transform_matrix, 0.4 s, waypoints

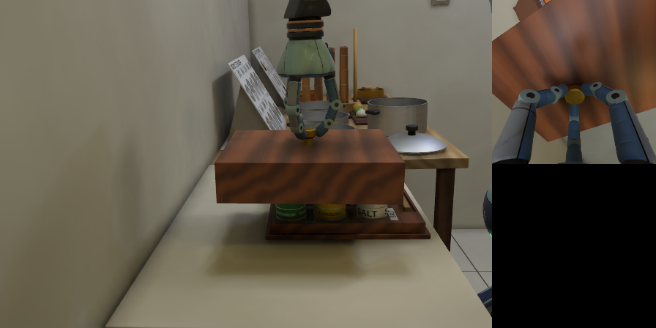R 394 225 193, 0 1 -100, -65 76 1, 23, tips 0 -19 146, 18 10 147, -17 10 146. Base. Camera 299 1046 367, 23 -93 -27, -97 -23 -6
matrix: -0.762 -0.648 0.005 0.394 -0.648 0.762 0.011 0.225 -0.011 0.006 -1.000 0.193; gripper: 0.023; thumb: 0.000 -0.019 0.146; index: 0.018 0.010 0.147; middle: -0.017 0.010 0.146
base: 0.000 0.000 0.000

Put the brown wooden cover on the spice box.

matrix: -0.762 -0.647 0.001 0.345 -0.647 0.762 0.007 0.135 -0.005 0.005 -1.000 0.179; gripper: 0.025; thumb: 0.000 0.011 0.127; index: -0.022 -0.013 0.113; middle: 0.021 -0.011 0.113
